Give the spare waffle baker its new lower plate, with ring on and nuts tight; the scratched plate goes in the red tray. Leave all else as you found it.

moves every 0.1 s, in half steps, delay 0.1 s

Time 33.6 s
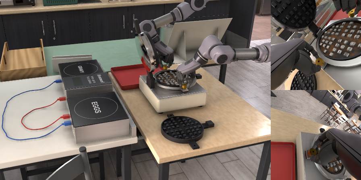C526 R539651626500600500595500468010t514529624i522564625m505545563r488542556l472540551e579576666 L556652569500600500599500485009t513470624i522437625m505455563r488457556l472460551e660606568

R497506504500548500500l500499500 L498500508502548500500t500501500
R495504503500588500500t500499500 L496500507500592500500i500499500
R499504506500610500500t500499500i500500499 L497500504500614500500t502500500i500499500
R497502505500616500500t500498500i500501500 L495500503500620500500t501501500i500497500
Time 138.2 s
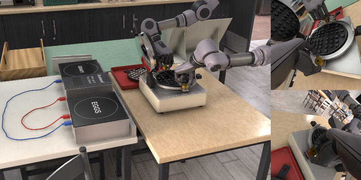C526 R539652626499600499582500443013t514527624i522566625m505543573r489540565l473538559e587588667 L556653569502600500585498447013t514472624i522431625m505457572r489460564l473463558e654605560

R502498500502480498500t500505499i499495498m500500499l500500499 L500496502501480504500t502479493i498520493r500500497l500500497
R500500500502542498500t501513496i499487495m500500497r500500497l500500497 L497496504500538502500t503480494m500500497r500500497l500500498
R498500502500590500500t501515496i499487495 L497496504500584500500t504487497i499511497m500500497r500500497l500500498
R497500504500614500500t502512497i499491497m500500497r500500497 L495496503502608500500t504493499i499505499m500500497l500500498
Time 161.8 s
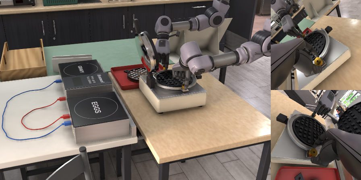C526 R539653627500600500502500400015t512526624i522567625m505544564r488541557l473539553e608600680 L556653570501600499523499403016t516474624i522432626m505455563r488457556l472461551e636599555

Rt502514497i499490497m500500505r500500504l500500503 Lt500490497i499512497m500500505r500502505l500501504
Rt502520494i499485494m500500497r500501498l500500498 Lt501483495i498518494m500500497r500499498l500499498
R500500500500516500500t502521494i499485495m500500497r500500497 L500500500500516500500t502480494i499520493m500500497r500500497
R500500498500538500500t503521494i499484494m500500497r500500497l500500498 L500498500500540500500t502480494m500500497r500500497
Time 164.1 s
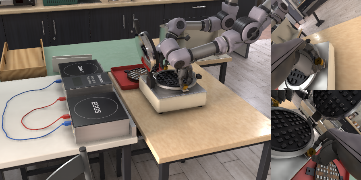C526 R538652628499600500424499435007t512532623i522562624m505545563r488543556l472540551e627606682 L556652572500600501435500424009t515470624i522436625m505455563r488457556l472460551e613585557

Rt500499500i500501500 Lt500501500i500499500
hold
Rt502500500i500501500 Lt500501500i500499500
Rt502500500i500501500
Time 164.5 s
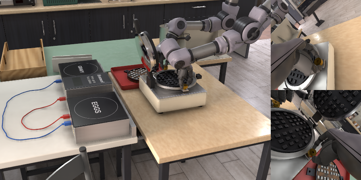C526 R538652627499600500424499436011t509528624i522564625m505545563r488543556l472540551e627606681 L556652571500600500435500424012t515472624i522434626m505455563r488457556l472460551e613585556

Rt502497500i500504500 L500500498t500505500i500496500
Rt505491500i501510500m500499505r500498504l500499504 Lt500508500i501491500m500501505r500502504l500502504
R502502498500500498500t506486500i501513501m500499506r500499505l501498505 Lt500511500i501489500m500502507r500501505l500501504
Rt506484500i501513501m500500507r500500506l501498507 Lt500511500i501490500m500501509r500500506l500501504
R500500500t502492500i501507500m500500506r500499506 Lm500500506r500501506l500501505
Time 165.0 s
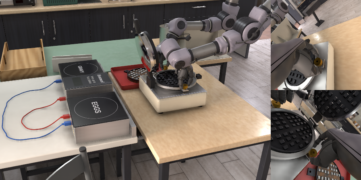C526 R539652627500600500424499436023t514520624i523572625m505544566r488541559l473539554e627606681 L557653571500600500435500424023t515479624i523426626m505457567r488459559l473461554e613585556

Rt500498500i500503500m500500505l500500503 Li500498500m500499504
Rm500499504r500498504l500500502 Lm500499503r500502504l500501504
Lm500500502
Rm500500501r500500501 Lr500500501
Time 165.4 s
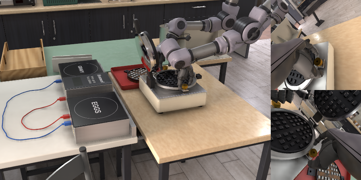C526 R539652627500600500424500436034t515513624i523580626m505543574r489540565l473538559e627606681 L557653571500600500435500424033t515486624i523421626m505456574r489460565l473462559e613585556

hold
R500496500500494500500t499498500i500502500 L500494500500496500500t500502500i500498500
R500486500500484500500t500498500 L500484500500486500500
R500474500500476500500t500497500i500503500 L500476500500476500500t500503500i500497500
R500468500500470500500t500497500i500503500 L502470500500468498500t500503500i500497500
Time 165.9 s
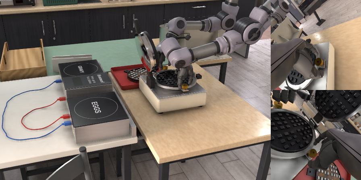C526 R539651627500600500427500432035t515512624i524581626m505544574r489540566l473538559e626606682 L556651571500600500439500421035t515488624i524419626m505457574r489460566l473462559e614586556

R505466505498466502500 L507466497504462499500
R512464513491470502500t500497500i500503500 L515466495510454502500t500503500i500497500
R520466520487474505500 L528468491516448503500
R527468526482478507500t500497500i500502500 L537468491520444502500t500503500i500497500
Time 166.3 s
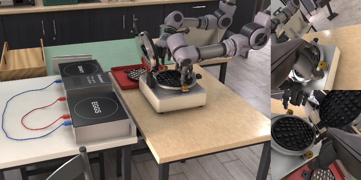C526 R540644628499600497443497418040t515509624i524584626m505544574r489540566l473538559e623605686 L558644571499600503462502408039t515491624i524416626m505457574r489460566l473462559e623592554

R529470528480480506500i500502500 L539468490522444502500
R527468530480482508500 L541468490524444503500t500502500i500498500
R527468530480482508500t500498500i500502500 L541468490524444505500t500502500i500498500
R529470528480482508500 L541470490524444505500
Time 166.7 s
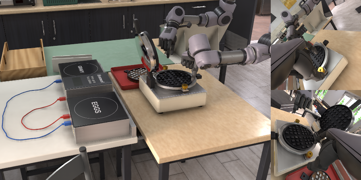C526 R545637633494599484457483411044t515506624i524586626m505544574r489540566l473538559e626603698 L565637569493598516501516401043t515493624i524414626m505457574r489460566l473462559e641600549

R527470528480480506500t500498500i500502500 L541470490524442505500t500502500i500498500
R527470528480480506500 L541470490524442505500
R525472528480482506500t500498500i500502500 L539470490524444505500t500502500i500498500
R525474526482484507500 L537472491522450504500i500499500
